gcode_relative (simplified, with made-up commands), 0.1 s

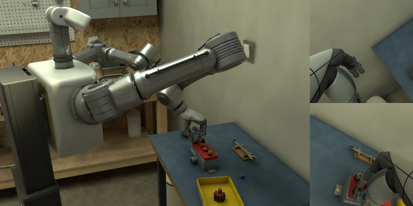R 500 -172 85, 0 0 -100, 83 -56 0, 1, tips 16 37 134, 17 62 135, 7 47 78, -11 44 69. L 603 128 182, 0 0 -100, -95 31 0, 69, tips 12 -8 134, 25 -93 136, 7 -93 135, -11 -43 71. Base. Camera -232 -1016 692, 50 78 -37, 83 -55 -4

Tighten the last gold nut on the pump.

T1 G91 G1 X-0.1 Y-0.4 Z-0.1 A0.3 B0.1 C-10.6 S0.0
T1 M100 (index) 0.1 1.3 0.9
T1 M100 (middle) 0.0 0.1 -2.0
T1 M100 (ring) 0.0 0.1 -1.9
T2 G91 G1 X-0.4 Y-0.3 Z0.3 A0.0 B0.0 C0.0 S68.9
